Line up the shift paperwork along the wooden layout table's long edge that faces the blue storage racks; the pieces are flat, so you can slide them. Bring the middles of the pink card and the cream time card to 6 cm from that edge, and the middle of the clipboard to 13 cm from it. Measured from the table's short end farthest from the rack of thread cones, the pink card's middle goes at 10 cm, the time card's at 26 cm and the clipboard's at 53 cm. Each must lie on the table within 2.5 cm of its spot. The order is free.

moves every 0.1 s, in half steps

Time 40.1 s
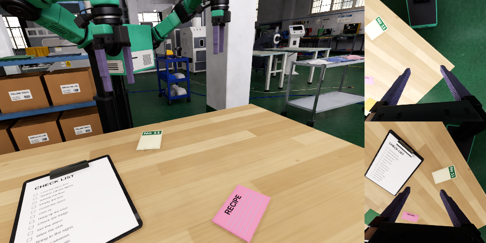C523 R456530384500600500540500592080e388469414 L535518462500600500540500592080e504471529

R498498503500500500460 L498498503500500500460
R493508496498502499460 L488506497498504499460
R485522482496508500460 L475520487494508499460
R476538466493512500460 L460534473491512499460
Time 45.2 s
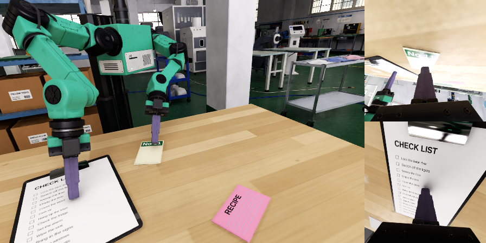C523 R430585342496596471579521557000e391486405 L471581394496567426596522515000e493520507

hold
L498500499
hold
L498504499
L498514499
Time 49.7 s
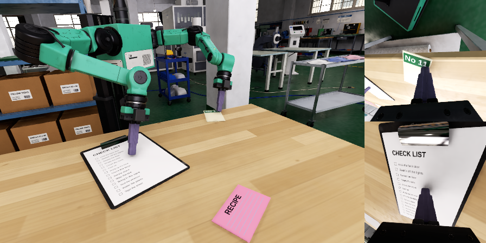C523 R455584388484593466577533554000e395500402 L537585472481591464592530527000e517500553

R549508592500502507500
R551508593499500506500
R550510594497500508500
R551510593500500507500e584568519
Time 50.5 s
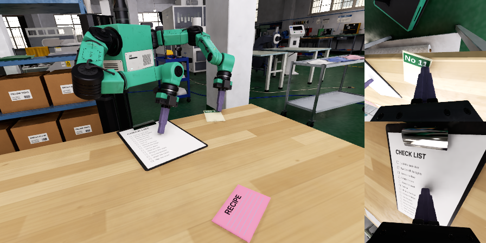C523 R474584421475589463575542551000e424529406 L537585472481591464591530527000e517500553

R507508519e518494502
hold
hold
R503508511501498498500
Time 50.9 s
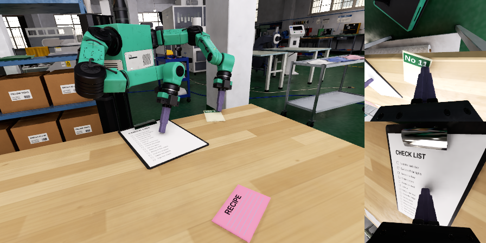C523 R474584422475589463575542551000e426528406 L537585472481591464592530527000e517500553

R506506518498498496500e512498500
R509506524494500494500e521494501
R510506530491500492500e526494504
R508506526493500493500e523494505
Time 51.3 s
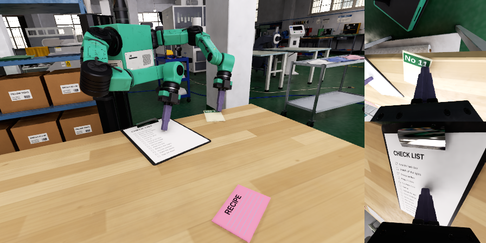C523 R476584427479588457577542549000e430527406 L537585472481591464592530527000e517500553

R506506518496500495500e517496503
R503506511e509498501
hold
hold
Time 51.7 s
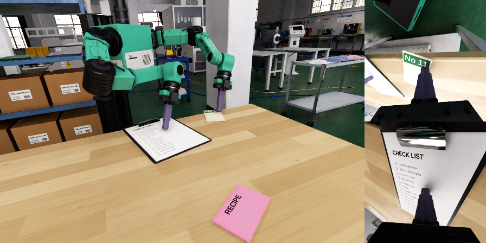C523 R477584428481588456578541548000e432526407 L537585472481591464592530527000e517500553

R499490502e503484495 L499492502
R500472500e507466488 L500474504502500501540
R509460482498498496500e503452483 L499458516504496498540
R517456461495494492500e493446481 L499450532505490496540
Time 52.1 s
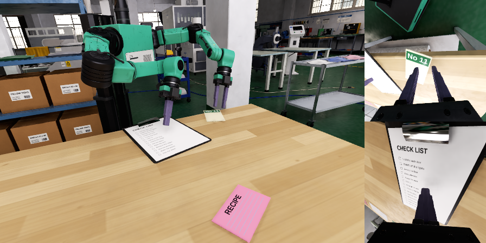C523 R479578425483588455577540549000e433520404 L538579474482592465591529530043e517496556

R527454437495492490500e481448481 L502442550506484494540
R536456419493490489500e470464484 L501438567509482496536
R542460409491490488500e468474487 L504440573509482496500
R544466405491490485500 L507442577510482495500
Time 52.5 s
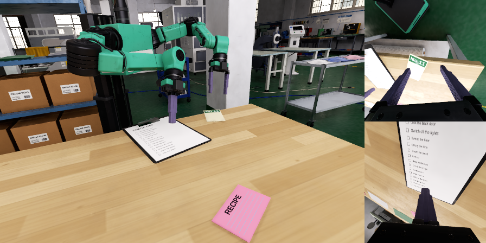C523 R487569407494586450577536552000e427511401 L539566488491595469587523544080e513487569

R544470405491490485500 L507444580512482496500
R543472404491490485500 L504446580512482496500e469480558
R546472404489488484500 L505448583512482496500e466482554
R546474404488488485500 L505448583512480496500
